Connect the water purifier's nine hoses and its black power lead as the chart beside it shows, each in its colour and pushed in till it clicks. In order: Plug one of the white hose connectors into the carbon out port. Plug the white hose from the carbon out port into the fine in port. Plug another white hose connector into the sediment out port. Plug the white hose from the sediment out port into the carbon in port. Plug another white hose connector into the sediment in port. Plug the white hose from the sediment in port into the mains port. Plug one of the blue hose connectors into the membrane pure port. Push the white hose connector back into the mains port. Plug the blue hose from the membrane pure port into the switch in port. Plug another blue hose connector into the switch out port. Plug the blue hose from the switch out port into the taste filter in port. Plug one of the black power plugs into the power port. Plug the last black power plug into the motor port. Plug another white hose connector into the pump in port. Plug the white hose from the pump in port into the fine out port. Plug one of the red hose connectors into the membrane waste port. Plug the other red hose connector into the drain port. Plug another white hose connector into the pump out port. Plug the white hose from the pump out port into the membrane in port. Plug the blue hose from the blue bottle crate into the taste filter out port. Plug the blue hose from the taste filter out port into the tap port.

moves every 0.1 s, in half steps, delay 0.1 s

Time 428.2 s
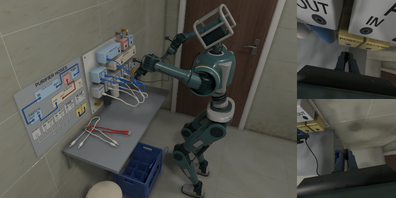C534 R533678666442580515525500597013e623635706 L479703624449584521539500592013e508632541

L485500506
L487500505
hold
hold
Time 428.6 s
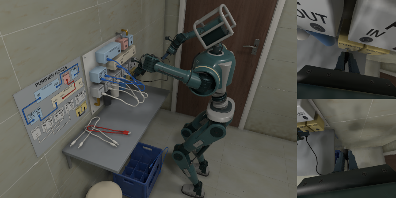C534 R533678666442580515525500597013e623635706 L476703625450584521538499593013e508633542

hold
L494500502
L489500505
L485498506
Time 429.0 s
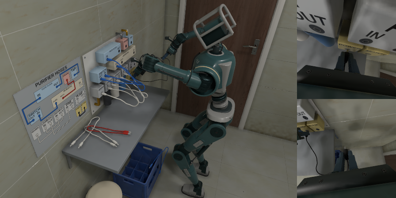C534 R533678666442580515525500597013e623635706 L476703625450584521538499592013e508634542

L483496507
L482496508
L480496508
L483496507
